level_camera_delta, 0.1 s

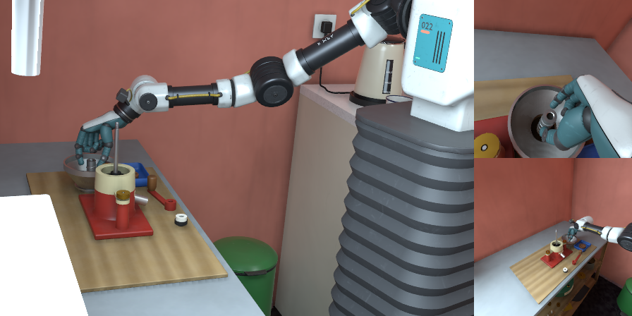R -312 631 1686, -9 94 -34, -97 0 25, 20, tips 15 22 124, 15 72 126, 6 43 74, -10 40 66, -22 39 59. Base. Camera 714, 3 33 94, 100 -8 0

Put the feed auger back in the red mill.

R500505500500500500499t500500500i500500500m500500500r500500500l500500500 B500500500
